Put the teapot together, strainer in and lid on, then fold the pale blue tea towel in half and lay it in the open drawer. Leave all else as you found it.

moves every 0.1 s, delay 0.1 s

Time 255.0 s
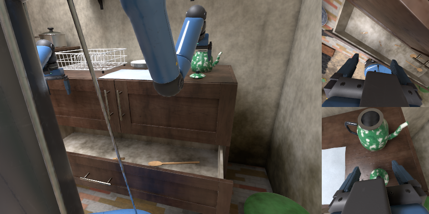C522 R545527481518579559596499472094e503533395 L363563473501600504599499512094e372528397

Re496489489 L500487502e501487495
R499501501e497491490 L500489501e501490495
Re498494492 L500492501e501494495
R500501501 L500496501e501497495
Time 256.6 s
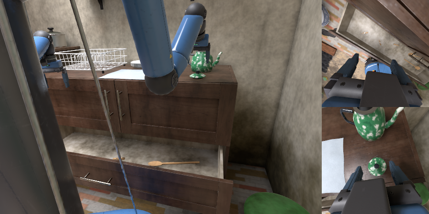C522 R542528469517582555595500470078e498528385 L363555473501600504599499512094e372519397

R500502499499500500500
R500502501500500500492
hold
R500501501500500500492
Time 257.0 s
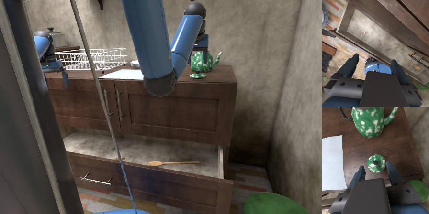C522 R541529467517583554595500469062e497529383 L363555473501600504599499512094e372519397

hold
R500503502500500500493
R501511506
R502518509499500500495
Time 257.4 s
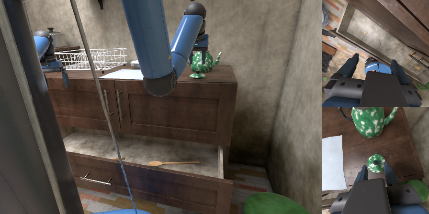C522 R541529467517583554595500469047e497529383 L363555473501600504599499512094e372519397

R503522511
R503523512500500500496
R503521510
R502516508
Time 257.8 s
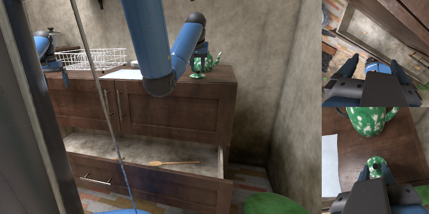C522 R543537472517583553595500469038e497529383 L363555473501600504599499512094e372519397

R501509505
hold
hold
R500502501500500500462
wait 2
